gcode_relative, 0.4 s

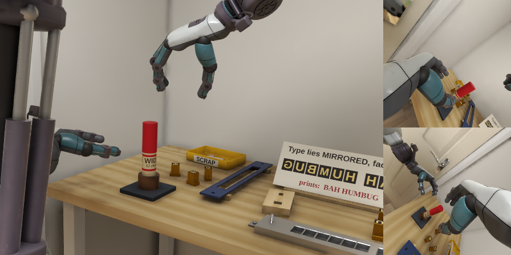R 496 85 270, 27 21 -94, -21 96 15, 70, tips 21 13 153, 34 103 155, 9 104 154. L 421 239 126, 83 -53 -17, -53 -85 1, 70, tips 22 -13 153, 30 -103 154, 6 -104 154. Base. Camera -330 -309 366, 90 40 -20, 41 -91 5

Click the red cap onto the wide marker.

M2
